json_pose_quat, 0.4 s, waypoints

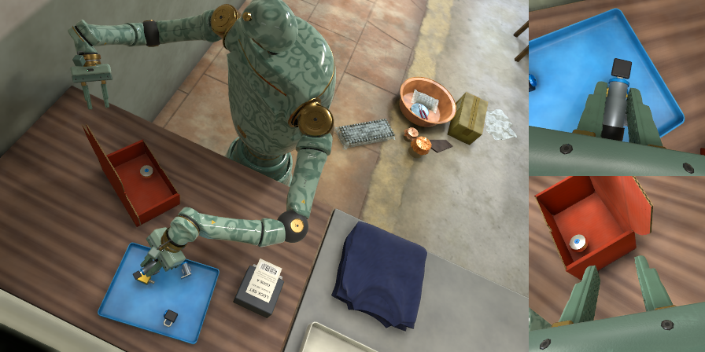R 579 -230 202, 25 71 -66, 94 -34 -1, 39. L 690 293 106, 64 1 -77, 0 -100 -1, 22. Base. Camera 746 609 1226, -41 -30 -86, -80 58 18
{"right": {"position": [0.579, -0.230, 0.202], "rotation": [0.239, -0.748, -0.522, -0.335], "gripper": 0.039}, "left": {"position": [0.690, 0.293, 0.106], "rotation": [0.005, -0.941, 0.000, -0.339], "gripper": 0.022}, "base": [0.000, 0.000, 0.000]}

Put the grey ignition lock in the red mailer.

{"right": {"position": [0.579, -0.230, 0.203]}, "left": {"position": [0.594, 0.180, 0.122], "rotation": [-0.002, -0.943, 0.008, -0.331], "gripper": 0.000}}
